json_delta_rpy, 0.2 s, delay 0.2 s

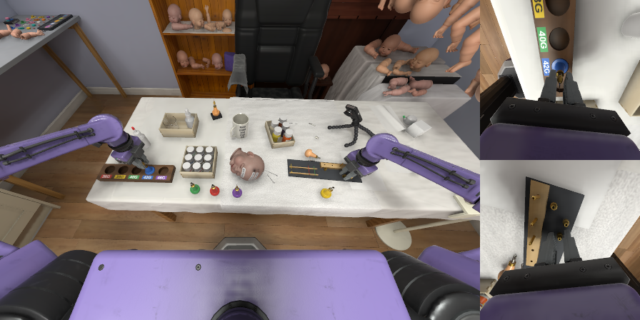R 433 -461 27, 0 0 -100, -94 -34 0, 18. L 454 398 89, 0 0 -100, 97 -24 0, 18. Base. Head 0 58. Camera 119 -1 652, 53 0 -85, 0 -100 0

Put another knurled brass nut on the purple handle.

{"left": {"position": {"x": 0.6, "y": -0.5, "z": -0.6}, "rotation": {"roll": 0.0, "pitch": 0.2, "yaw": 23.8}, "grip": 0.20}}
